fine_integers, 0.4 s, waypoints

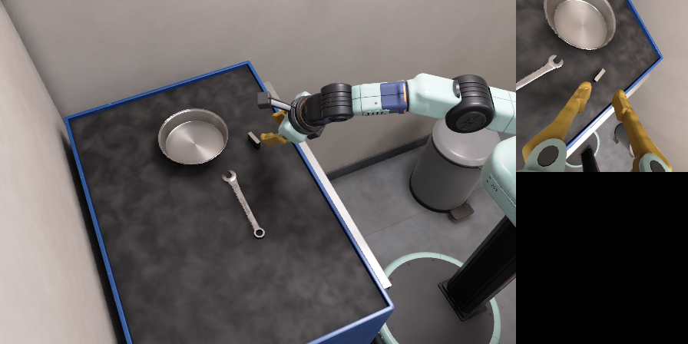R 481 -305 99, 22 -54 -81, -77 -61 19, 36. Camera 761 260 899, -22 -50 -84, -92 40 0
48145,-30544,9872,24177,-10802,6195,3605

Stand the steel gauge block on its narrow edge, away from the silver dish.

50874,-34869,5937,23071,-11498,10248,3605
